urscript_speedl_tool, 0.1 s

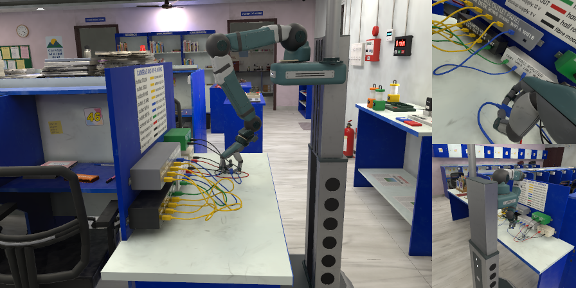R 51 494 1436, 7 98 -20, -100 6 -6, 4, tips 18 33 107, 19 58 109, 6 45 63. Base. Camera 546, -1 24 97, 100 3 0

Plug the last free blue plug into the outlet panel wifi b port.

speedl(in_tool([-0.031, 0.007, 0.101, -0.23, 0.39, 0.38]), a=5)
rq_move(254)
set_thumb([0.000, 0.000, 0.000])
set_index([0.000, 0.000, 0.000])
set_middle([0.000, 0.000, 0.000])
set_base([0.000, 0.000, 0.00])
